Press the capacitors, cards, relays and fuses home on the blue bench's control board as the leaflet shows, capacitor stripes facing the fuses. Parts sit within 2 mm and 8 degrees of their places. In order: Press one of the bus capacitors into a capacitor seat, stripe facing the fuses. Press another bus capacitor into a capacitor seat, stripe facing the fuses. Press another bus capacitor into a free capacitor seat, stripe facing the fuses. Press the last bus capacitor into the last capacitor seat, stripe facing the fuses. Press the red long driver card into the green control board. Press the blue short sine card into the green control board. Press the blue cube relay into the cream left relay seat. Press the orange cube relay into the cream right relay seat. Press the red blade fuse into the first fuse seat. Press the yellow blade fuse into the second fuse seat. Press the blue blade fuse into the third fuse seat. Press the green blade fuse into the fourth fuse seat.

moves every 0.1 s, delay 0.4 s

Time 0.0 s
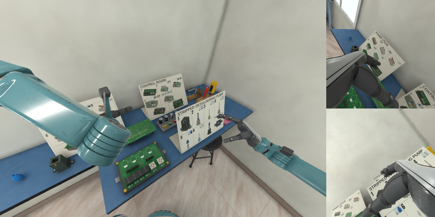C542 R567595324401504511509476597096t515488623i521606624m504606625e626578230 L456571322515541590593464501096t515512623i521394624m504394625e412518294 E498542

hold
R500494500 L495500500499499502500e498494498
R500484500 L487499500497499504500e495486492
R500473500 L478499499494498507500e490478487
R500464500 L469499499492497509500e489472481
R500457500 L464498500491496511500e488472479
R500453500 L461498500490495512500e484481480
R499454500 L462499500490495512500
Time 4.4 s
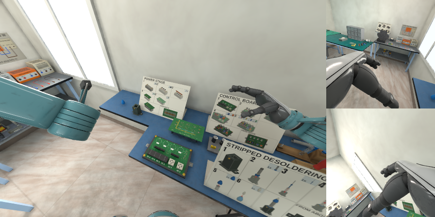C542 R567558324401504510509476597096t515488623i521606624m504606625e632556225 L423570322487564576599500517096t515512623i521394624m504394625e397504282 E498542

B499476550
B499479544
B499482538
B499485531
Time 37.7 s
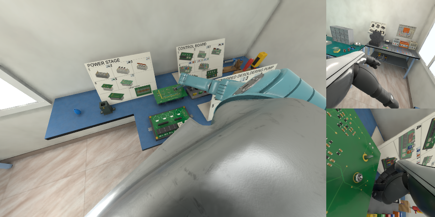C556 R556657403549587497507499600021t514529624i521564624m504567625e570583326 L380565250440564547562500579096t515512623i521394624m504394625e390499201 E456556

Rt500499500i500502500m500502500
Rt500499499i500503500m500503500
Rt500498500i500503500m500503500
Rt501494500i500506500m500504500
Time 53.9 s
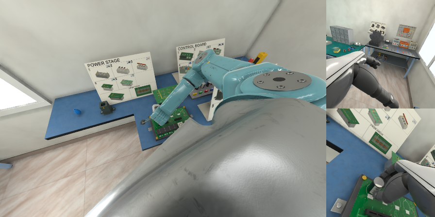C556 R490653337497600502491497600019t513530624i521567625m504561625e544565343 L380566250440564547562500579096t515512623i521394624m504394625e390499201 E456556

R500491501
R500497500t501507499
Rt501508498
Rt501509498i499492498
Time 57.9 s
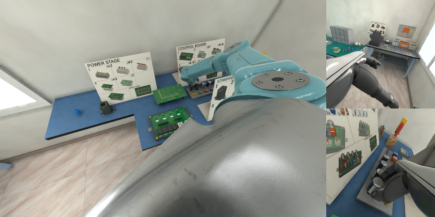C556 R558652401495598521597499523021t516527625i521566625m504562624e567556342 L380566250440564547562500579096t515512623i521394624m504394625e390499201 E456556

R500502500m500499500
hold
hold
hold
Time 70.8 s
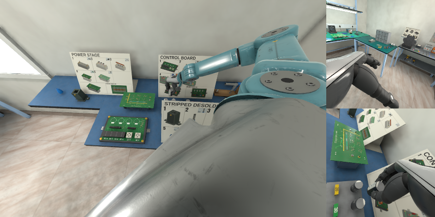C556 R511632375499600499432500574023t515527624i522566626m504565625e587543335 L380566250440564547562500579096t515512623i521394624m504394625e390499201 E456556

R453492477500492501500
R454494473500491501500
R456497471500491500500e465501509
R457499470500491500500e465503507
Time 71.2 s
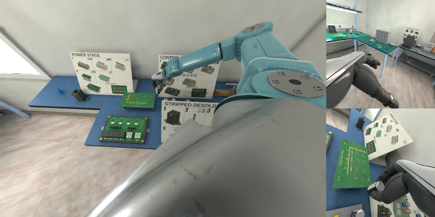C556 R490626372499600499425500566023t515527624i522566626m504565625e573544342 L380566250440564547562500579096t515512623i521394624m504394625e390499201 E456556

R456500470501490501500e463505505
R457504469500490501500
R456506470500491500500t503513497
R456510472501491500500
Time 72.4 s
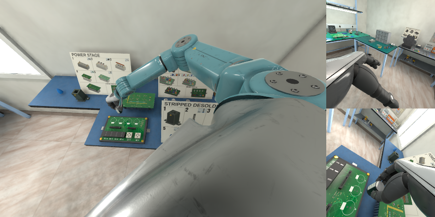C556 R431635339499600499405500530023t516527624i522566626m504565625e522553344 L380566250440564547562500579096t515512623i521394624m504394625e390499201 E456556

R496513500
R499505500
R500501500
hold
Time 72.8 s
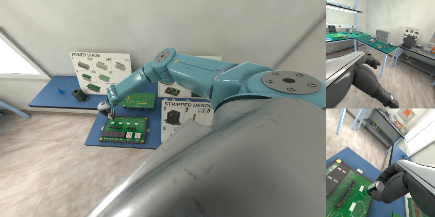C556 R419645335500600500402500519023t516527624i522566626m504565625e506559335 L380566250440564547562500579096t515512623i521394624m504394625e390499201 E456556

R500500501
R499503500500499500500
R499506499500498499500
R499506498
R499505500
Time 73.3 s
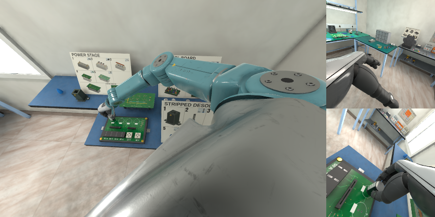C556 R418648335500600501402499518023t516527625i522566626m504565625e504562333 L380566250440564547562500579096t515512623i521394624m504394625e390499201 E456556

R500505500
R500505500
hold
hold
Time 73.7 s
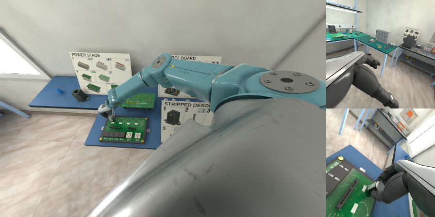C556 R418650335500600501401500517023t516527624i522566626m504565625e503563331 L380566250440564547562500579096t515512623i521394624m504394625e390499201 E456556

hold
Rt501506499i499495499m500499500
Rt499500500i500500501m500499500
Rt500499500i500501500m500501500
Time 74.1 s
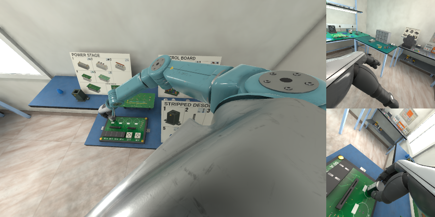C556 R417651335500600501401500517023t515528624i522566626m504565625e502564331 L380566250440564547562500579096t515512623i521394624m504394625e390499201 E456556

Rt500499500i500502500m500502500
Rt500498500i500502499m500503500
Rt500498500i500503500m500503500
Ri500502500
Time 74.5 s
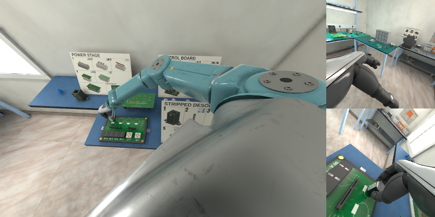C556 R417651335500600501401500517025t515526625i522567626m504565625e502564331 L380566250440564547562500579096t515512623i521394624m504394625e390499201 E456556

Ri500501500
R500498500
R500494499
R500491500
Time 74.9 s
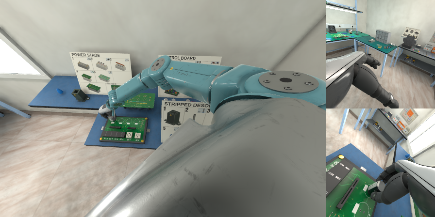C556 R418651335500600501401500517030t515524625i522569626m504568625e502564330 L380566250440564547562500579096t515512623i521394624m504394625e390499201 E456556

R500490500499500500500t500501500
R500492500
R500496500
hold
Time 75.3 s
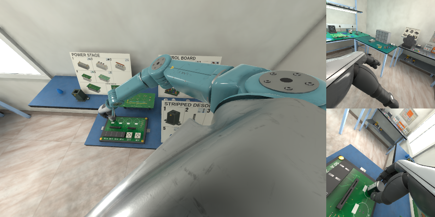C556 R418650334500600501401500517031t515524625i522570626m504569625e502563331 L380566250440564547562500579096t515512623i521394624m504394625e390499201 E456556

hold
R500498500t500504500i500496500m500497500
R500497500t500506500i500494500m500495500
Rt500506500i500494500m500495500
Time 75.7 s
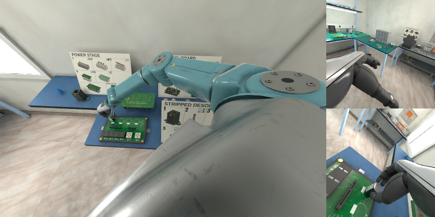C556 R418647334500600500401500517030t515525625i522570626m504569625e503561332 L380566250440564547562500579096t515512623i521394624m504394625e390499201 E456556

R500499500t500502499i499498499m500499499
Rt501508498i499495498m500499499
Rt501509497i499494498m500497499
Rt500508498
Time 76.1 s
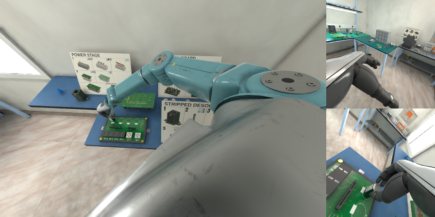C556 R418646334500600500401500517024t515527625i522566626m504566626e503561333 L380566250440564547562500579096t515512623i521394624m504394625e390499201 E456556

Rt500505499
Rt500504499i500497499
Rt500505499i500496499m500498499
Rt500507498
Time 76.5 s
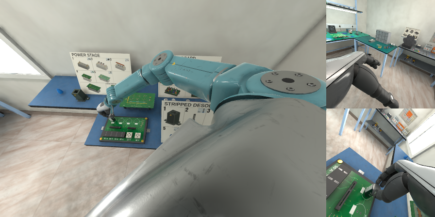C556 R417646334500600500401500517015t516533623i521562624m504564625e503561333 L380566250440564547562500579096t515512623i521394624m504394625e390499201 E456556

R500504500i500495499m500497499
R500506500t501509498i500494499
R501509500t501510497i500494498
R501511500t501511497i500493498m500496499
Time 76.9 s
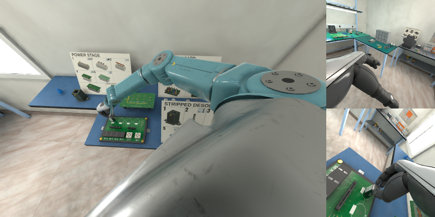C556 R417646334500600500401500517014t516533623i521561624m504563625e503561333 L380566250440564547562500579096t515512623i521394624m504394625e390499201 E456556

R501513500t501512496
R501513500
R501513501t500510497e497504496
R502513501t500510497i499495498m501498499
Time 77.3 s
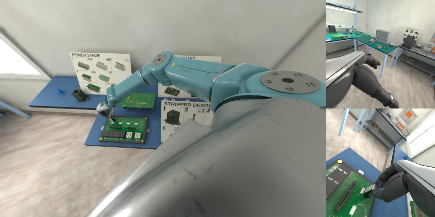C556 R417646335500600500401500517013t516534623i521561625m504563625e503561333 L380566250440564548562500579096t515512623i521394624m504394625e390499201 E456556

Rt500510497
hold
R502513501t501511497
Rt501514496i500494498m500497499
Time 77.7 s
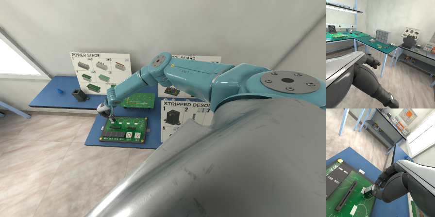C556 R417647335500600500401500517013t516532624i521559624m504562625e502561332 L380566250440564548562500579096t515512623i521394624m504394625e390499201 E456556

R502511501
R502503501t501508498i500499499m500500499
R502492501t500497500i500507501m500507500
R505481503500507500500t499488501i500512501m500510500
R509472507500514500500t499486501i500512501m500509501
R518472512500521500500
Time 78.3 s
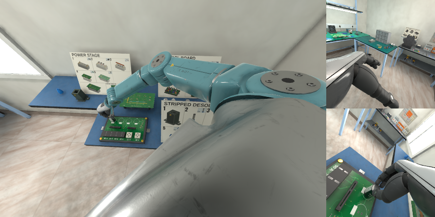C556 R417647334500600500401500517014t516532623i521560624m504562625e502561332 L380566250440564548562500579096t515512623i521394624m504394625e390499201 E456556

R526474519500526500500
R532478523499529499500e528488516
R536481525499530499500e526489513
R540485527499529499500e527492512
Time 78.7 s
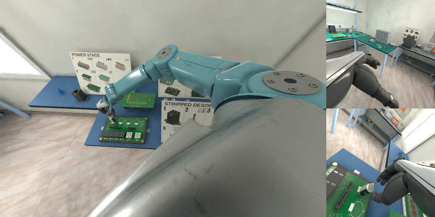C556 R421639336501600500405501530034t515523624i521572625m504572625e506558336 L380565250440564548562500579096t515512623i521394624m504394625e390499201 E456556

R543489528500529499500e528495510
R545493529500529499500e528497508
R546496528500528499500e528497506
R547499527499527499500e527498505
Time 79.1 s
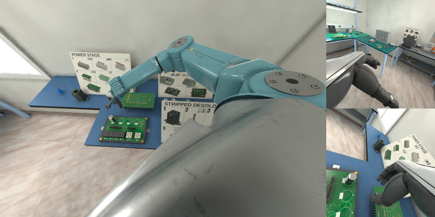C556 R435630346500600499426501567038t515521624i521574625m504573625e518553343 L380566250440564548562500579096t515512623i521394624m504394625e390499201 E456556

R547501527500526499500e526498504
R548503526500526499500
R549504524500526499500
R549507521500526499500
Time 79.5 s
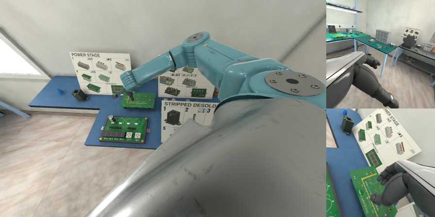C556 R454626358500600498460501592038t515520624i521574625m504573625e531552346 L380566250440564548562500579096t515512623i521394624m504394625e390499201 E456556

R550512517500526499500
R550516510501525500500e521503498
R548520503501524500500
R543524496501522499500
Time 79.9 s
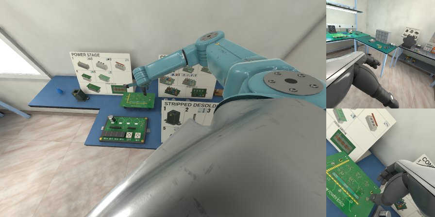C556 R476627369500600498499502600038t515520624i521574625m504573625e543551347 L380565250440564548562500579096t515512623i521394624m504394625e390499201 E456556

R536528492500520499500
R523527493500515499500
R511524496500510500500
R504514498
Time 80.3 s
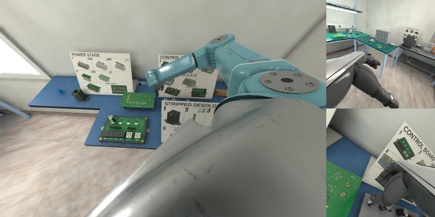C556 R497635372499600499535501594038t515520624i521574625m504573625e553553346 L380565250440564548562500579096t515512623i521394624m504394625e390499201 E456556

R501505499
hold
hold
hold
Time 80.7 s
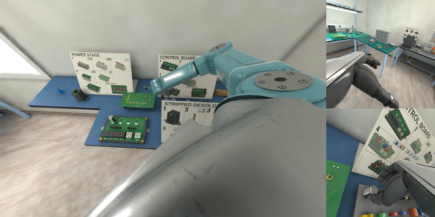C556 R505646370499600499553501585038t515520624i521574625m504573625e554559345 L380565250440564547562500579096t515512623i521394624m504394625e390499201 E456556

hold
R499500500
hold
R499500501
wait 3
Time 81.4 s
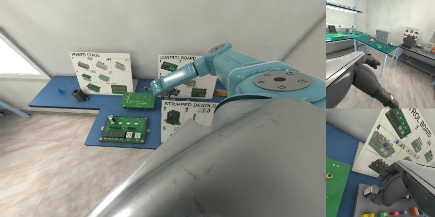C556 R505646370499600500553501585038t515520624i521574625m504573625e554560344 L380565250440564547562500579096t515512623i521394624m504394625e390499201 E456556

R501507500
R501514500
R501516500501500499500
R501514500
R500509499500500500500
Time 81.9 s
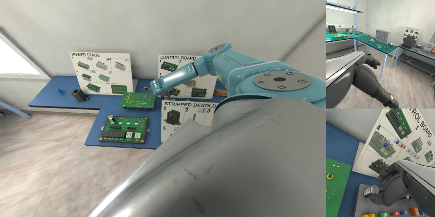C556 R505646370499600500553501585038t515520624i521574625m504573625e554560345 L380565250440564547562500579096t515512623i521394624m504394625e390499201 E456556

hold
hold
hold
Rt500505500i500495500m500495500
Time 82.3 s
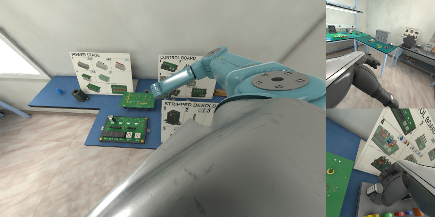C556 R505652370500600500553500585038t515520624i521574625m504573625e552563344 L380565250440564547562500579096t515512623i521394624m504394625e390499201 E456556

Ri500490500
Ri500495500m500495500
Rt500503500i500495500m500495500
Rt500503500m500495500
Rt500499500i500499500m499500500
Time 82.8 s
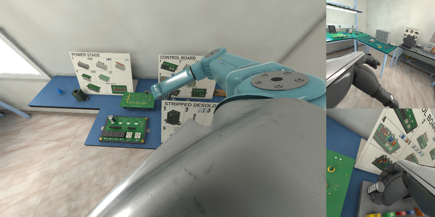C556 R505653370500600500553500585033t515523624i521571625m504570625e552563343 L380565250440564547562500579096t515512623i521394624m504394625e390499201 E456556

Rt501513497i499491497m500497498
Rt503527491i499483494m500492496
R501496500t503530489i499481493m501491496e499495502
R501490500t502521494i499486496m500494498
